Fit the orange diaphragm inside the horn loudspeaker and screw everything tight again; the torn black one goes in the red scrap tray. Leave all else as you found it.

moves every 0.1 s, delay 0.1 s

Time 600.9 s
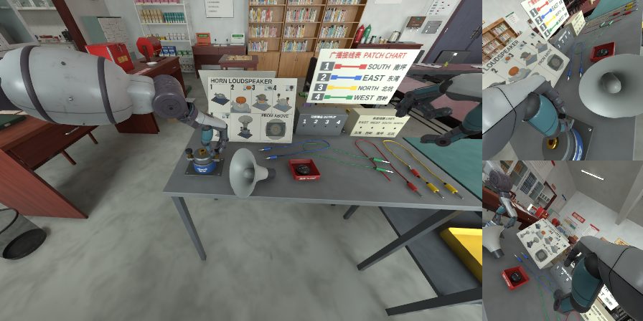C541 R606548336487589543454456577038t522518644i522598645m509554593e667536191 L477593374499600500426499433014t522459653i529425654m506424654e360512302

L499499500499530499500e496537505
Re500499500 L499499501499532499500e500543509
L499499501499534499500t502465485
L499499501500536500500
L500499501500539500500
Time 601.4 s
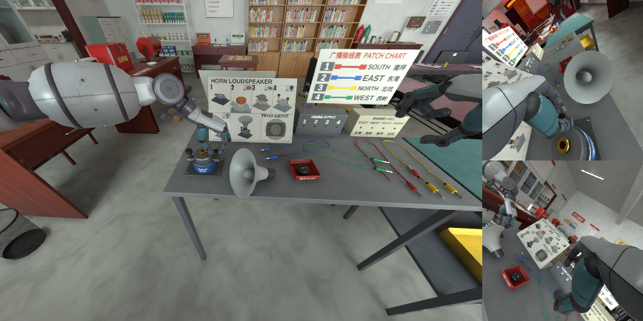C541 R606549336487589543454456577038t522518644i522598645m509554593e667536191 L476593374500600500401500487014t522459653i529425654m506424654e360528305

L499499501499543500500
L499499502499547501500e538508532
L500499502499551501500
L500499502500553501500e547501533
L501499502500554501500e550492531
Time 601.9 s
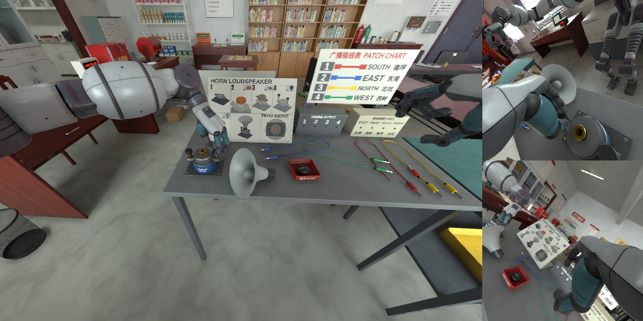C541 R606548336487589543454456577038t522518644i522598645m509554593e667536191 L475593374501600500425501566014t522459653i529425654m506424654e375535318

L501499502500554502500e552489529
L501499502500554502500e547490523
L502499502500554502500e544475518
L503499501501554502500t501470488i500520492m501509496e542454513
L502499501501554502500t500487496i500509497m500504498e539446507
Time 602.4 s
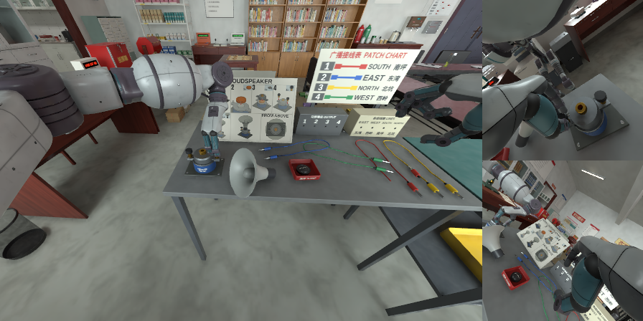C541 R606548336487589543454456577038t522518644i522598645m509554593e667536191 L476593375502600499515501599014t522459653i529425654m506424654e399530330

L502499500501553502500t500501500i499500500m500499500e530457503
L501499500501536502500i499499500
Lm500499500
L500500500501485502500t498500500i500500499m500499500
Re500499500 L499500499501461502500t498501500i500498500m500497500e492505499
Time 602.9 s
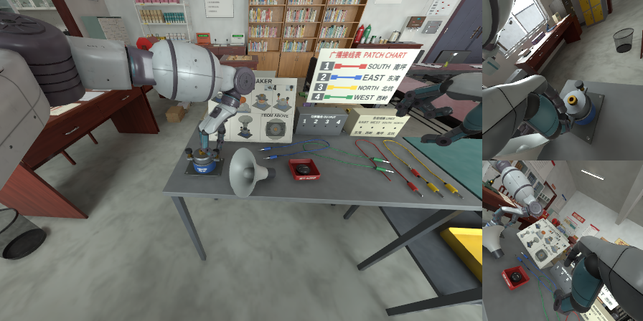C541 R606548336487589543454456577038t522518644i522598645m509554593e667536191 L476592375501600499568500574018t524462653i529423655m505423654e410513332

L499500499500449501500t498505499i500495500m500495500e483504495
L498499499500447500500t499505499i501494500
L498500499500446500500t499504500
L498500499500446500500t500501500i501499500
L498500499500446500500t500500501m500500501e454504478
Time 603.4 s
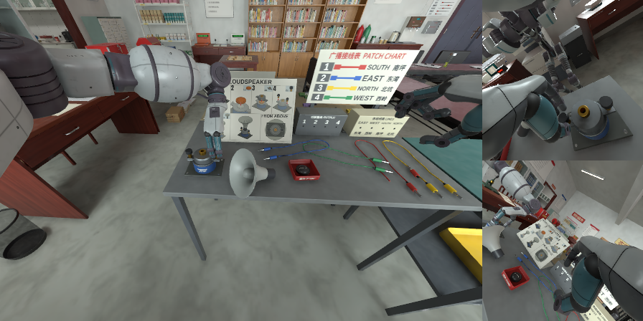C541 R606549337487589543454456577038t522518644i522598645m509554593e667536191 L476593375499600500481500598029t521467653i530417654m505418654e400518329

L499499499500446500500e453496474
L499499498500446499500
L499498498501446499500e451492466
L499500498501448499500t501499500e457487466
L500499499501451499500e466480468
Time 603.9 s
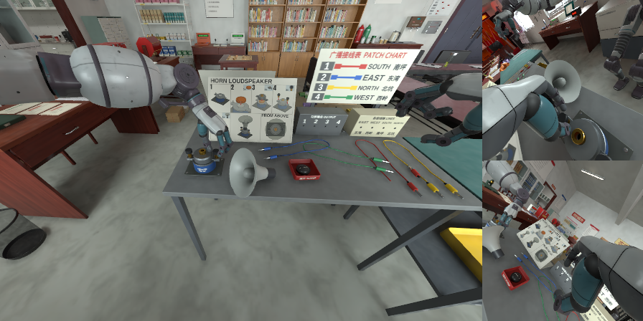C541 R606548336487589543454456577038t522518644i522598645m509554593e667536191 L476593374498600499407499537028t521467653i530417654m505418655e376517316

L501500499501456499500
L501499499502463499500
L501499499502467499500e493468482
L500500499501469499500
L501499499501473500500
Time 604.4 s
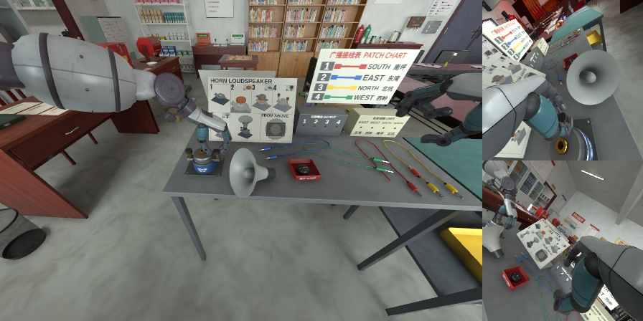C541 R606548336487589543454456577038t522518644i522598645m509554593e667536191 L476593374500600498406499466028t521466653i530417654m505418655e366504304

L500500499501478501500e519454493
L500500500501480501500e523456495
L500500500501480501500e517469496
L500500499501479501500e508486498
L500500499501477501500e499501500
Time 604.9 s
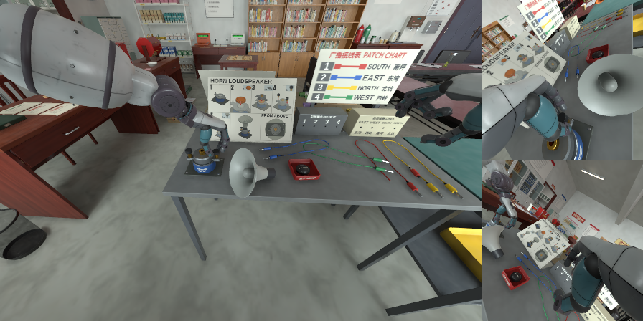C541 R605548336487589543455456577038t522518644i522598645m509554593e667536191 L477593374500600498428499431028t521466653i530417654m505418655e373484301

L500500501501476501500e493516504
L500500502501475501500e489524506
L500500501501473501500e492527509
L501500501501466501500e498533516
L501499501501458501500e510530523
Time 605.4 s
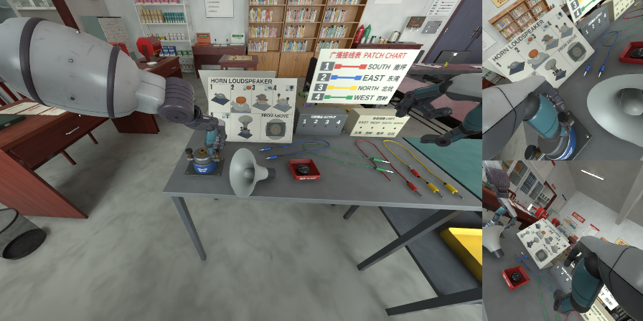C541 R606548336487589543454456577038t522518644i522598645m509554593e667536191 L477593374500600499468499405028t521466653i530417654m505418655e371492303

L500500502501452502500
L500500502500450502500e538511532
L501500502500449502500
L500501502500447503500
L500500501500446503500e552499528
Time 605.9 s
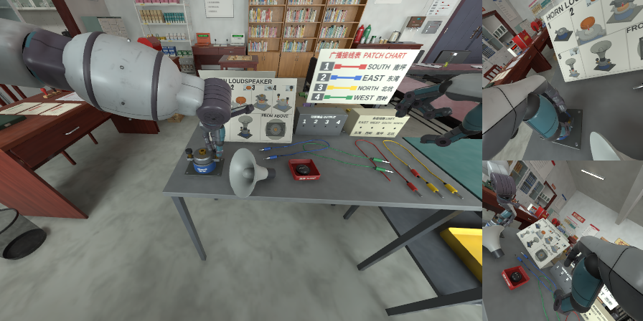C541 R606548336487589543454456577038t522518644i522598645m509554593e667536191 L477593375502600499555498417028t521466653i530417654m505418655e384502317

L500500501499447503500e553494523
L500499501499447503500t500496500i500502500m500504500e547497519
L499500500499446502500t500493500i500506500m500507500e538504516
L499500500499458502500t500490500i500509500m500506500e529502511
L499500500498480502500t500495500i500510500m500506500
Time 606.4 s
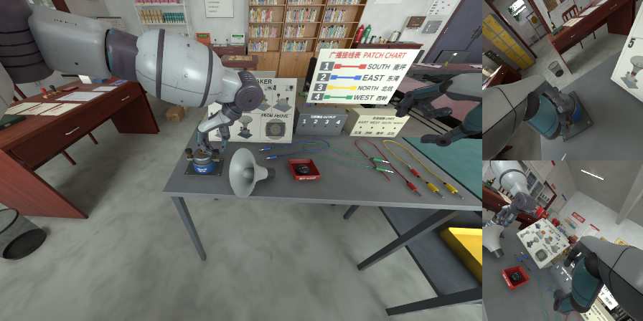C541 R605548336487589543454456577038t522518644i522598645m509554593e667536191 L476593375501600501600499500019t521462654i530421654m505423655e406502328

Lt500498499i500499500m500501499
Lt503484495i500507497m501506497
Lt504469488i499516493m501509495
L500500500500512500500t504468488i499518493m501510496
L500500500500534499500t504466486i499520492m501511495e485489491
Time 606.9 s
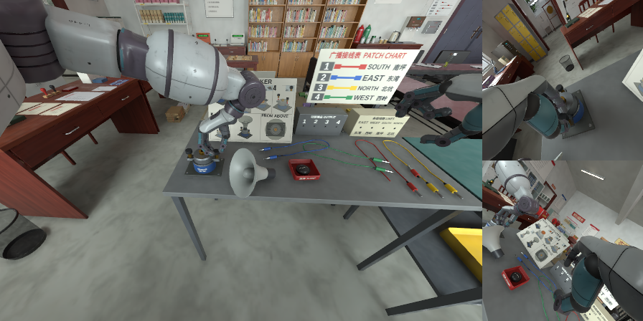C541 R605549336487589543454456577038t522518644i522598645m509554593e667536191 L477593375500600499600500507015t521460653i530424654m506425654e410502329

L500500500500550499500t505463484i499523491m501513495
L500500499500556499500t505461483i499523490m501513494e464490482
L500500499500557499500e450506480
L500500498501556499500
L499500498501556498500
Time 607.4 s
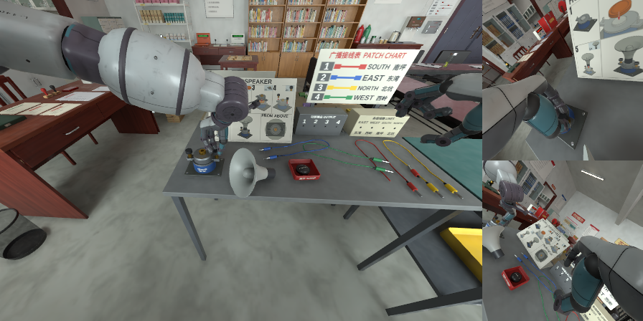C541 R606548336487589543455456577038t522518644i522598645m509554593e667536191 L477593375499600499565500424014t521460653i528424654m506425654e395499322

L499500498500556498500e441514467
L499500498500554498500
L499500499500549498500e456514470
L499500499500544497500
L499500499499538498500e476509481
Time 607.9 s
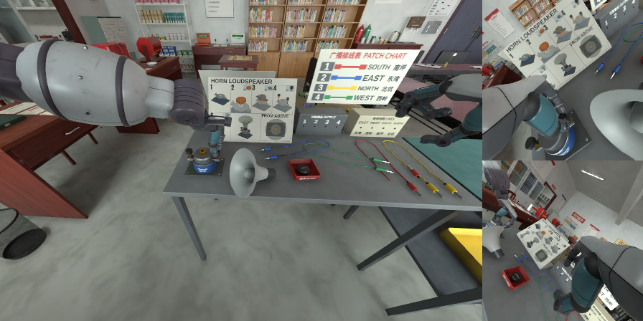C541 R606548336487589543454456577038t522518644i522598645m509554593e667536191 L477593374498600500475499403014t521459653i528424654m506425654e369506308

L499500499499533498500
L499500499499530498500e490504491
L499500500499529498500
L499500500499529499500e493519499
L500500500500529499500e493532502
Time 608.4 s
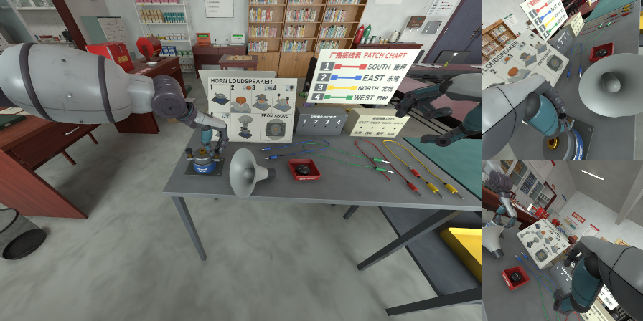C541 R606548336487589543454456577038t522518644i522598645m509554593e667536191 L476593374499600500425499434014t521459653i528424654m506425654e361510302

Re500500500 L500500500499528499500e495538505
L499499500499529499500e500536508
L499500501499532499500
L500500501499535500500
L500500501499538500500
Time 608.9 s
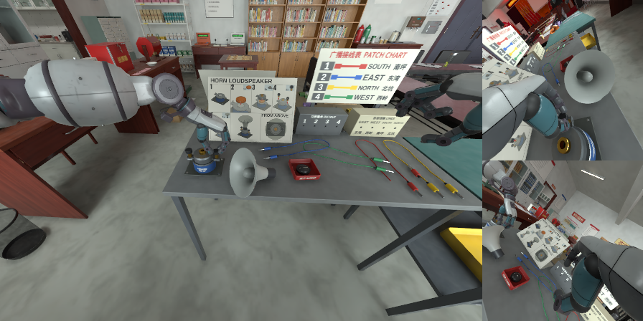C541 R605548336487589543454456577038t522518644i522598645m509554593e667536191 L476592374500600501401500485014t521459653i528424654m506425654e360526305

L499500501499543500500e528511526
L499500501499548501500
L500500502499552501500e544506534
L500500502499555501500
L500500502500556502500e553495533
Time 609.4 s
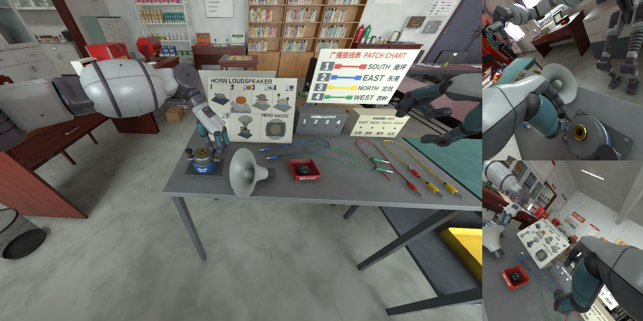C541 R606548336487589543454456577038t522518644i522598645m509554593e667536191 L475593374502600500424501566014t521459653i528423654m506425654e375533318

L500500502500554502500e552488529
L501499501499536502500
hold
Lt501462483i501525490m501512495
hold
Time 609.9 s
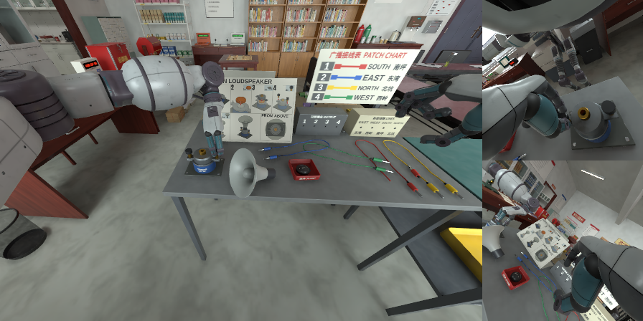C541 R605549336487589543454456577038t522518644i522598645m509554593e667536191 L476593375502600499477501597014t524459653i528423654m506426654e393532328

L499500500501503502500
L499500500501517501500
L499500500500534501500e523489509
L500500501500543501500e533468511
Re500500499 L500500501501545501500t499463483e533455507
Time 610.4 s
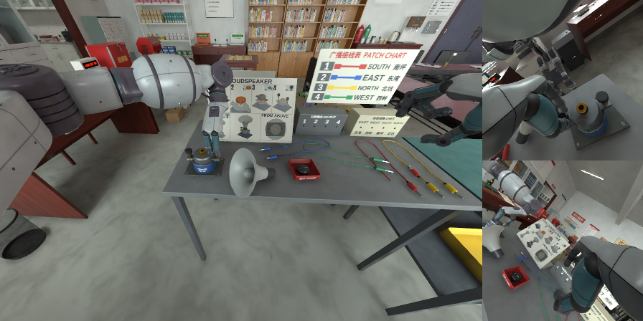C541 R605548336487589543454456577038t522518644i522598645m509554593e667536191 L476592375501600499510501599013t524459653i531424654m505426654e399529330

L500500501501546501500e526465504
L499500501501543501500e519475502
L499500501500529501500
Le505492500
Lt494464484
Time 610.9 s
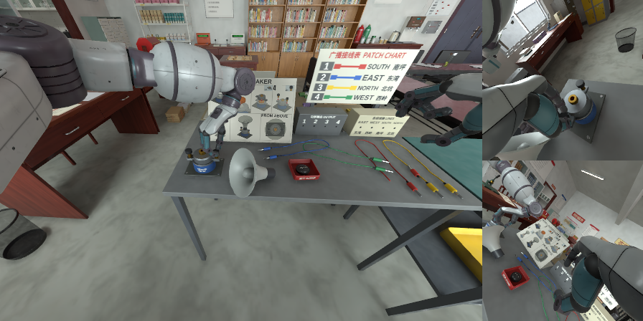C541 R605548336487589543455456577038t522518644i522598645m509554593e667536192 L476593375501600499569501572012t528458653i530423654m505428654e410514332

hold
Lt497471489i499521492m501508496
Lt497488497i500508498m500503499
Lt500501500i500499500m500499500
hold
Li500499500m500499500
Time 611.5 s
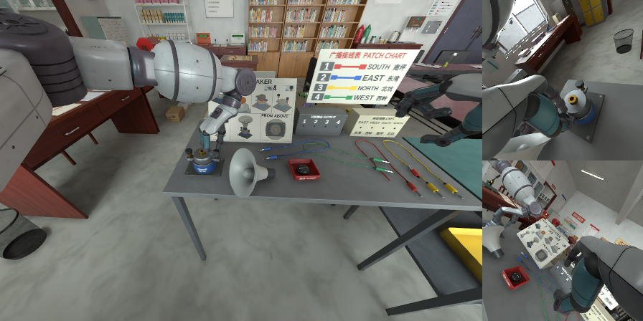C541 R605548336487589543454456577038t522518644i522598645m509554593e667536192 L476593375500600499570501572015t528460653i530422654m505427654e411514332

Lt500500499i500499500m500499500
Lt500502500i500497500m500497500
Lt498506500i500494500m501491500
Lt495509500i500493500m501488499
Lt495506500i500496500m501491500
Li500499500m501497500
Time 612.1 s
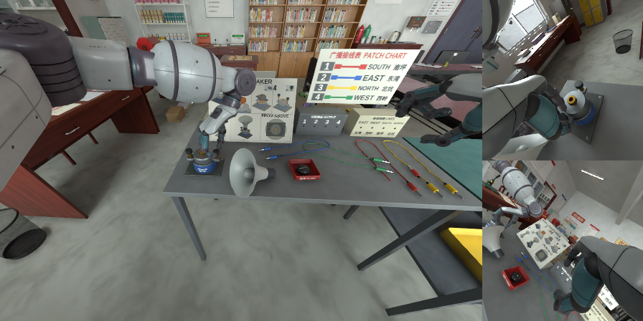C541 R606548336487589543454456577038t522518644i522598645m509554593e667536191 L476593375500600499570501572028t526466653i530416654m505418654e411514332

Lt498500500i500501500
Lm500502500
L500497500
L500493500
L500484500501500500500t499500500
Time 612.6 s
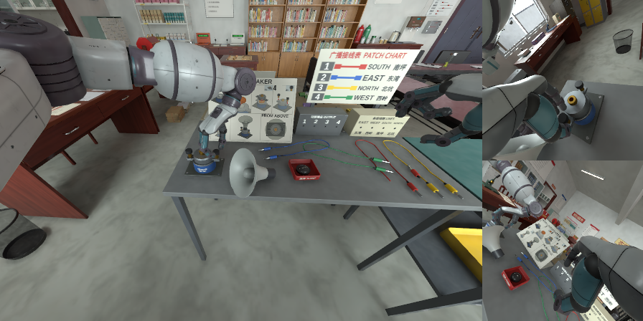C541 R606548336487589543454456577038t522518644i522598645m509554593e667536191 L476592375500600499570500572032t522469653i530415654m506416654e410513332

L500477498501501499500t499502500i500498500m500498500e496488496
L500476491502501495500e487484492
L500481482504502491500e473487487
L499488472508503485500
L500495464510504480500
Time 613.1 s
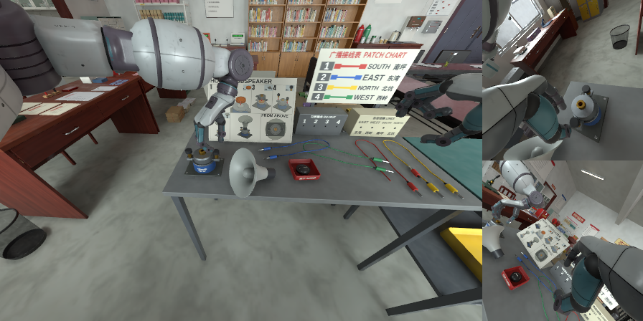C541 R605548336487589543454456577038t522518644i522598645m509554593e667536191 L476582370510599505571490570036t521470653i530414654m506414654e404507328

L500498458511504477500e437508469
L501499456512504476500e436511464
L501499456513505476500e437516460
L502501457513505476500e441521458
L506508465513505476500e449524460
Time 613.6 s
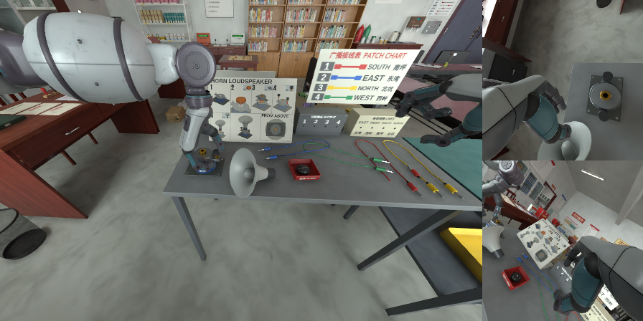C541 R606548336487589543454456577038t522518644i522598645m509554593e667536191 L479581349549584524563447556036t521471653i530413654m506414654e372512312

L511515476514505477500e458527465
L515520490514505480500e471527475
L517523501513505483500e481525484
L516523505511504486500
L514519506510503489500
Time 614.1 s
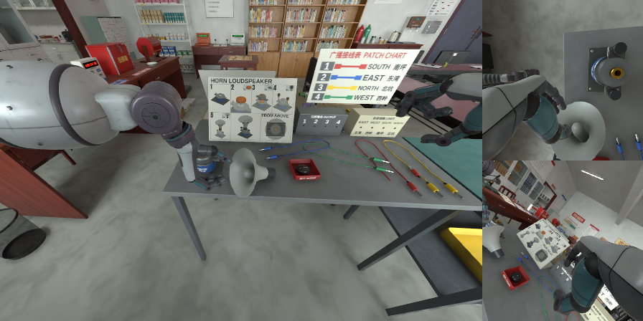C541 R605548336487589543454456577038t522518644i522598645m509554593e667536191 L487588342577553535542416534036t521471653i530413654m506414654e354524298

L509514504508502492500
L506510503505501494500
L503506501
hold
hold
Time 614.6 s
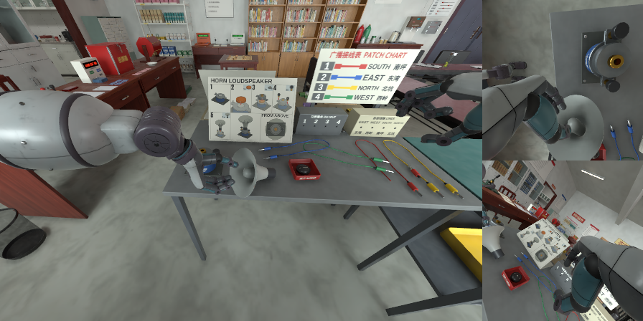C541 R606548336487589543454456577038t522518644i522598645m509554593e667536191 L491593344583541538534409525036t521471653i530413654m506414654e351531296

hold
hold
L506504505t500498500i500502500m500502500
L512508509499501499500t501492499i500504499
L514510509t500499500i500501500m500500501
L512509508499501499500t500497500i500502500m500501500
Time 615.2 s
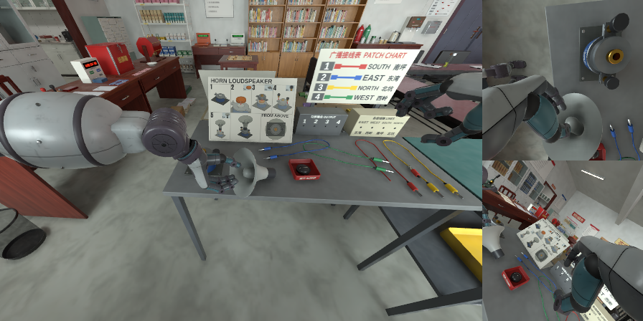C541 R605548336487589543454456577038t522518644i522598645m509554593e667536191 L494595346584541537533409525030t522467653i530416654m506415654e353531299

L511506506t501488497i499508498m500505498
L510505505t500501500i499500500m500501500e509497510
L510505504i500498501e510498510
L510505505t499508502
L510505505
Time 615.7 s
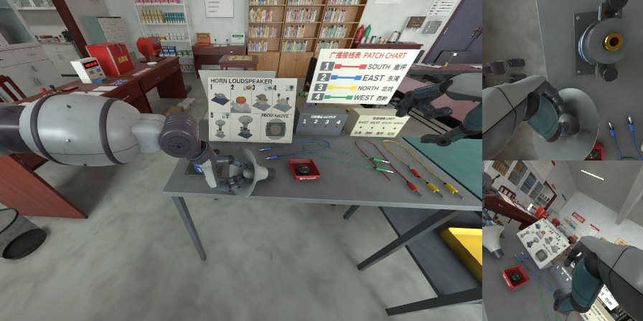C541 R605548336487589543454456577038t522518644i522598645m509554593e667536191 L500599349584540536533409526029t522466652i530417654m506416654e359532304

L508504504
L505503502
L502501500
Lm500499500
Lt500498500i500502500m500501500
Li500506500m500505500
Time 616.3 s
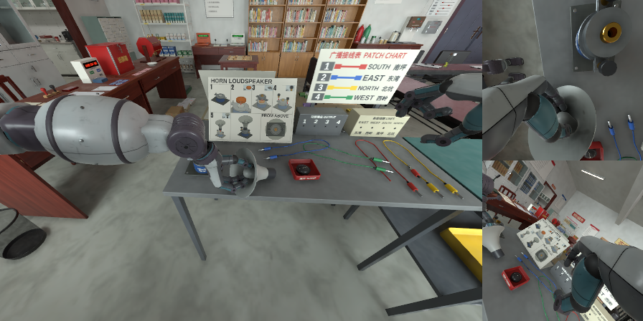C541 R606548336487589543454456577038t522518644i522598645m509554593e667536191 L503600350584540536533409526033t521470653i530416655m506417654e362533307

hold
Li500506500m500505500
Lt501491498i500505498m500502499
Lt502475493i500513495m500506497
Lt504461486i499522491m500510495
Lt505458484i499524491m501512495
Li499524491m501513495
hold
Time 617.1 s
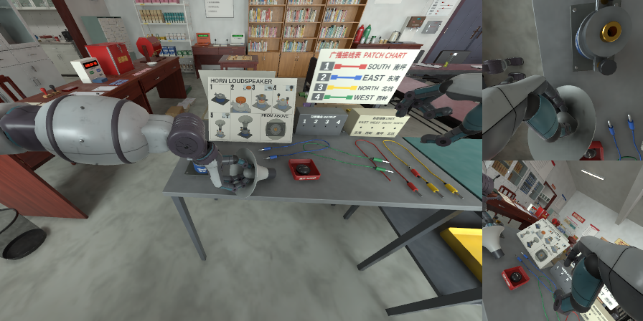C541 R606548336487589543454456577038t522518644i522598645m509554593e667536191 L503600350584540536533409525025t521467653i530422654m506420654e362533308

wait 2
L500495500
L500489500
L500484500
L500485500
L500491500
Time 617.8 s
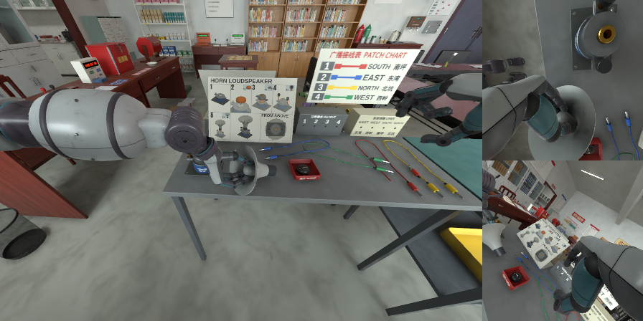C541 R605548336487589543454456577038t522518644i522598645m509554593e667536191 L503595350584541536533409526025t521466653i530422654m506420655e362531307

hold
L500499500
Lt504461485i499525490m501515494
hold
hold
L499495501494498501500
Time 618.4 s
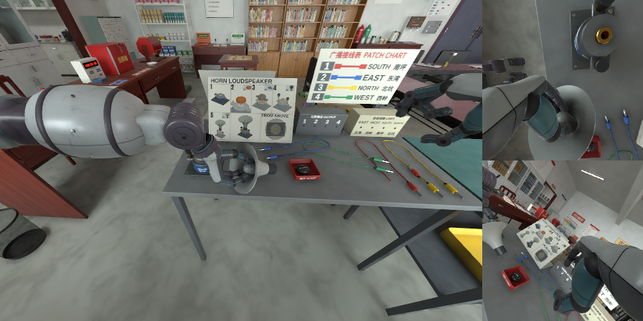C541 R606548336487589543454456577038t522518644i522598645m509554593e667536191 L503594350584541536533409526025t521466653i531422654m506420655e362531307

L499489502487495503500e509487507
L500482503479490505500e517482513
Re500500501 L500477503472486508500e523480517
Re501501500 L500471503467481510500e529478521
L500466505464476512500e533476521
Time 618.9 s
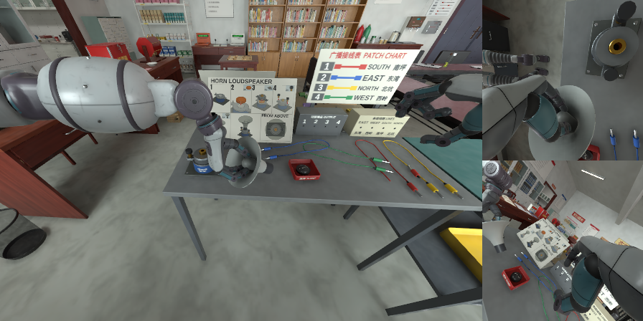C541 R606548336487589543454456577038t522518644i522598645m509554593e667536191 L502587351573560532533428561025t521466653i531422654m506420655e368524312

L500465505464471514500e534476520
L501465505466468515500e532478517
L501464505470466516500e529477513
L500467504473464518500e526479510
L500467505476462519500e521475505
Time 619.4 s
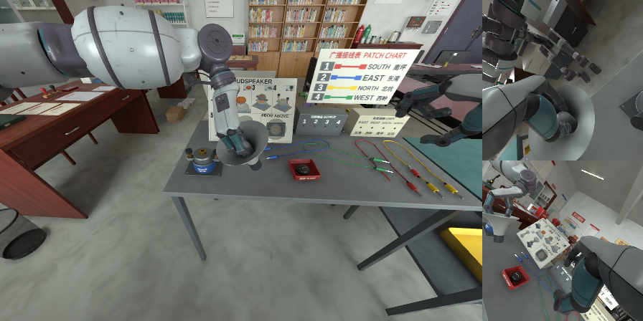C541 R605548336487589543454456577038t522518644i522598645m509554593e667536191 L501570352537592517496483599025t521466653i531422654m506420655e384512320

L500469506480460519500e515473500
L496475507485455516500e499475491
L491482508490450512500e482479482
L485490509494448506500e464495476
L482495509498448502500e455498469
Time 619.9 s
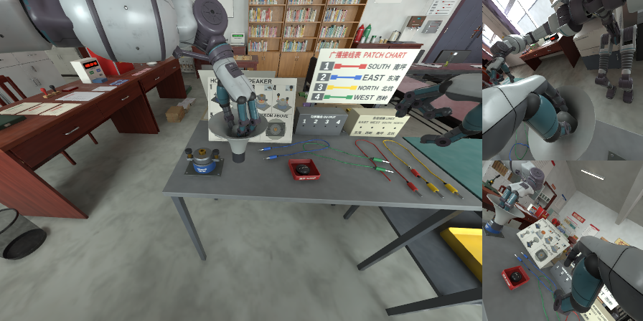C541 R605549336487589543454456577038t522518644i522598645m509554593e667536191 L497557356500600501424500565025t521466653i531422654m506420655e387499318

L481498509500449500500e456491464
L483498509501451499500e464481462
L486499508502455498500e473477464
L488499506502461499500t506461485m501516493e482476469
L488499506501465499500e490475474
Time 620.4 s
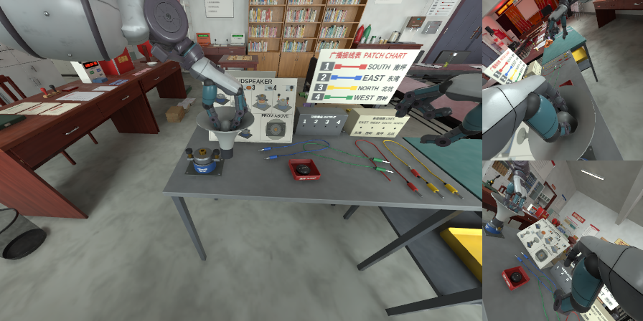C541 R606548336487589543454456577038t522518644i522598645m509554593e667536191 L488557361500600499402499482025t521466653i531422654m506420655e369492301

L488500506501467500500e492482480
L489500505502469500500e492495487
L490500505502470500500e492502492
L489500506501469501500e494506498
L489499507501466501500e497510504
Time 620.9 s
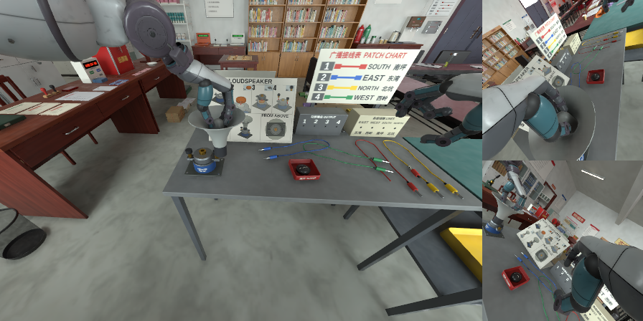C541 R606548336487589543454456577038t522518644i522598645m509554593e667536191 L482557364501600499429500429025t522466653i531422654m506420655e364485292

L488500508501463501500e499517510
L487500508501460501500e504520516
L485500510501453502500e510523525
L483500511501448502500e519529534
L483500511501446502500e527528538
